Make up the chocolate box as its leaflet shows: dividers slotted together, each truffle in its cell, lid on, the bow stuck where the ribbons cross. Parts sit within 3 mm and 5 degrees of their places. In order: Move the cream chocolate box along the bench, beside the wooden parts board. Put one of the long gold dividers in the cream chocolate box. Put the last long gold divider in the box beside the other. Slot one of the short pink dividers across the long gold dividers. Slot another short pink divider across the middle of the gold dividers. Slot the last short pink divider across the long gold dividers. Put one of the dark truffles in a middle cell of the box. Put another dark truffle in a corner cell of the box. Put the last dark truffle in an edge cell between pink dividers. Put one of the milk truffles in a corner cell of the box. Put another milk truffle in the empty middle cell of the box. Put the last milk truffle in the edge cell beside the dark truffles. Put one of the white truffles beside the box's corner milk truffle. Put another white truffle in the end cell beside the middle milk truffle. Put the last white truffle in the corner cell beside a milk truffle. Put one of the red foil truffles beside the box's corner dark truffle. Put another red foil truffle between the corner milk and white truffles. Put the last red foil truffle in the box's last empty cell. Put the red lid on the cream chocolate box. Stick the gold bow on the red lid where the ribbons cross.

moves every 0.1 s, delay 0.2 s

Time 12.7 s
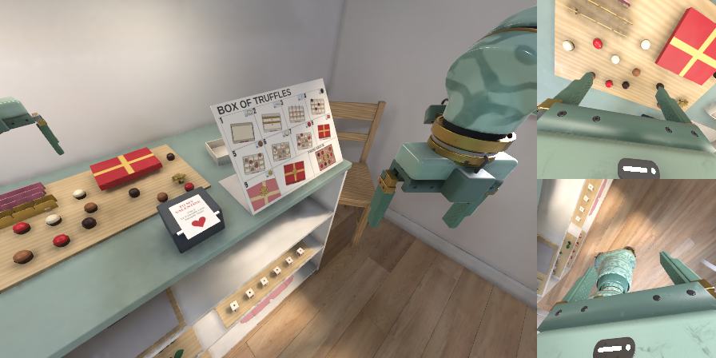C538 R553567306500600499600500497110e615523273 L363567352500600500562500579110e379532285 E501539

B523496494
B522496495
B522497495
B522497494
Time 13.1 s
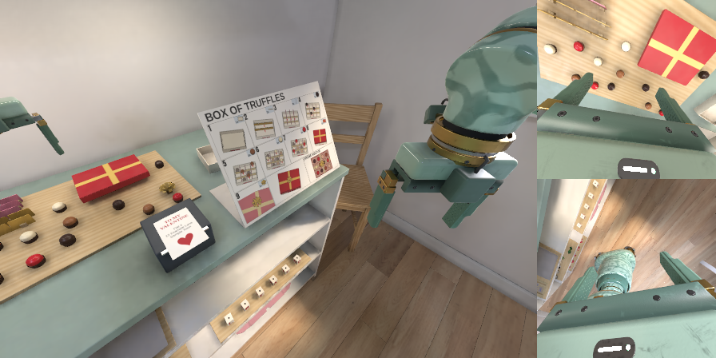C538 R553567306500600499600500497110e615523272 L363567352500600500562500579110e379532285 E501539

B522497494
B521497495
B521497495
L500499499 B520497495
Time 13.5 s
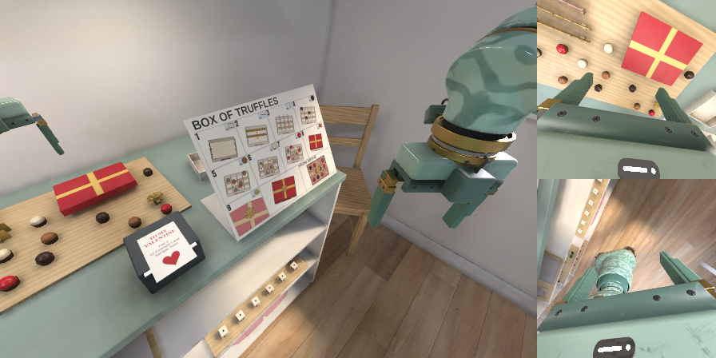C538 R553567306500600499600500497110e615523272 L363567352500600500562500579110e379532285 E501539

B519497496
B519497496
B518497495
B517497495
